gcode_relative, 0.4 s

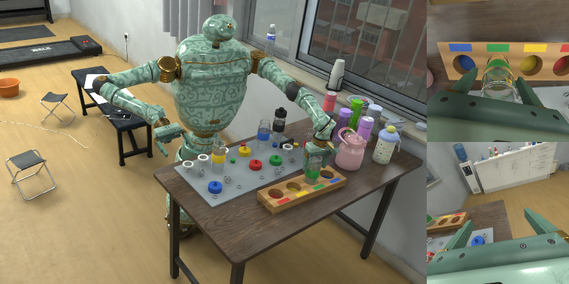R 558 -311 975, 92 25 -30, 26 -97 -1, 110. L 689 266 868, 0 0 -100, -3 -100 0, 84. Base. Camera 1799 -671 1840, -78 32 -54, 34 94 6

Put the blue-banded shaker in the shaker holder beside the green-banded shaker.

T2 G91 G1 X-2.5 Y-1.1 Z49.7 A0.0 B0.0 C0.0 S88.0
